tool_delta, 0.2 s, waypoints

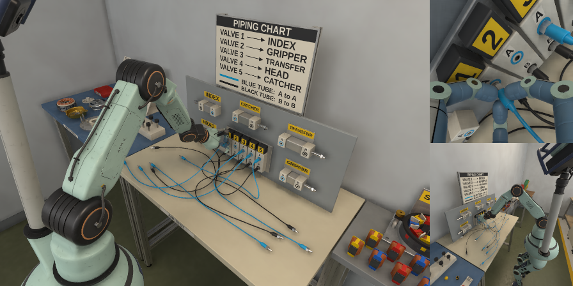R 51 683 1029, 62 60 50, -31 78 -54, 11, tips 0 -13 130, 13 5 131, -12 5 131. Base. Camera 799, 0 55 84, 100 0 0

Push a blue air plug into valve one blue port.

R500500501500500500511t500494502i503504501m496504501 B500500500
